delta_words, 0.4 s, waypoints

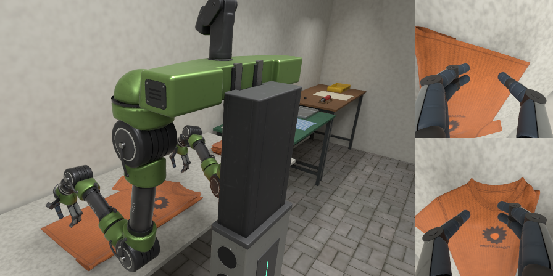R -126 735 1447, -5 100 5, 80 7 -59, 49, tips 0 -33 146, 12 32 147, -12 33 147. L -518 734 976, -10 99 8, -90 -13 42, 50, tips 0 34 146, 12 -33 147, -12 -33 147. Base. Camera 1670, 1 36 93, 100 -3 0

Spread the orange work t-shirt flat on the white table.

R left 66 up 1 away 56 tipnear 2 tipright 2 open 4t500497500i500502500m500503500 L left 66 away 58 tipnear 4 ccw 1 tipright 5 open 4t500502500i500498500m500497500 B500500500
